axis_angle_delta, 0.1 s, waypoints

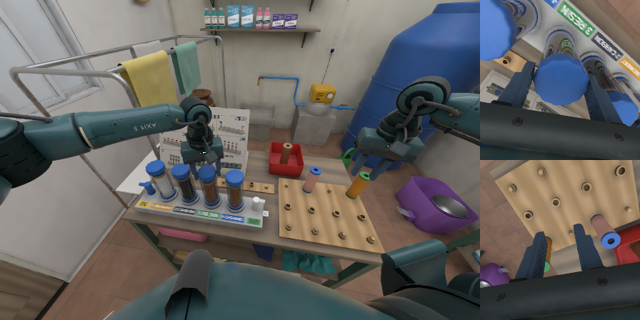R 330 -418 244, 0 1 -100, 57 82 0, 34. L 478 5 188, 0 0 -100, -2 100 0, 60. Base. Head -13 42. Camera 111 -19 565, 72 -16 -67, -22 -98 0

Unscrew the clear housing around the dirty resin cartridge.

right position: 0.0 0.1 0.0; rotation: -0.31 -0.40 -0.86 0.6
left position: 0.0 0.0 0.0; rotation: 0.01 0.00 1.00 14.8; gripper: 1.7
base: 0.0 -0.1 0.0
head: -0.2 0.0
